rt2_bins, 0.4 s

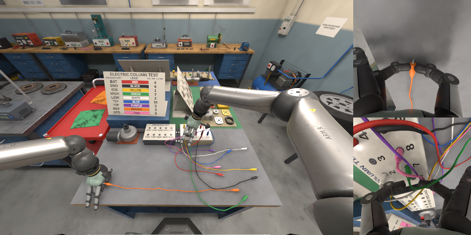R 614 -71 91, 2 26 -97, -96 26 5, 23, tips 0 -21 128, 23 103 129, 0 20 130, -23 102 129. L 335 370 5, -10 1 -100, 98 -16 -10, 5, tips 0 13 128, 23 -97 134, 0 -9 129, -23 -99 132. Base. Head 0 44. Camera 138 2 687, 72 0 -70, 0 -100 0

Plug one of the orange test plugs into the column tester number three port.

0 105 136 178 146 112 154 210 128 128 128 128 128 128 128 128 128 128 128 128 131 118 179 113 143 124 255 128 124 126 128 134 132 128 131 126 128 134 131 128 128 128 128 128
